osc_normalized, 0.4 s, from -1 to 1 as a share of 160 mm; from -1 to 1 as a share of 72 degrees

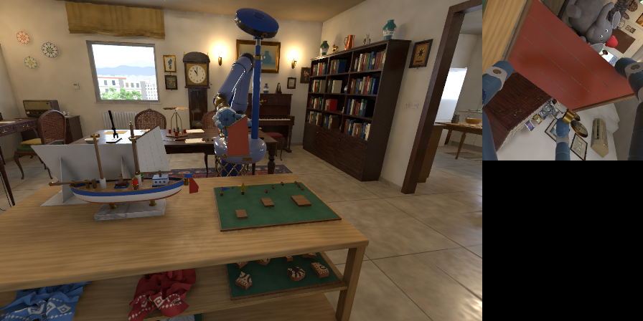R 643 -122 349, 91 6 -41, 40 5 91, 113, tips 0 -72 147, 66 36 146, -39 23 146. Base. Camera 1489 -243 507, -93 18 -31, 18 98 2

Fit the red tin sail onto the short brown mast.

[0.105, -0.282, 0.361, 0.007, -0.021, -0.004, -0.37, 0.000, 0.000, 0.000, 0.000, 0.000, 0.000, 0.000, 0.000, 0.000, 0.000, 0.000, 0.000]
